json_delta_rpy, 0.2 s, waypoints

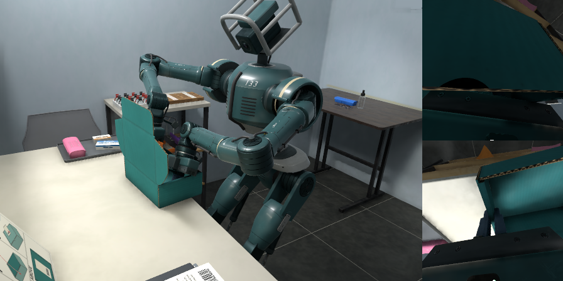R 444 -118 864, 25 3 -97, -11 99 0, 9. L 447 108 823, 47 27 -84, -23 96 18, 0. Base. Camera 848 943 1374, -50 -78 -37, -85 53 3

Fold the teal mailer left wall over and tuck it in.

{"right": {"position": {"x": 1.3, "y": -4.7, "z": -1.0}, "rotation": {"roll": -0.4, "pitch": 0.3, "yaw": 0.2}, "grip": 0.00}, "left": {"position": {"x": -0.1, "y": -4.9, "z": 25.0}, "rotation": {"roll": -0.5, "pitch": -0.5, "yaw": -0.5}}, "base": {"forward": -0.1, "left": -0.1, "turn_left": 0.0}}
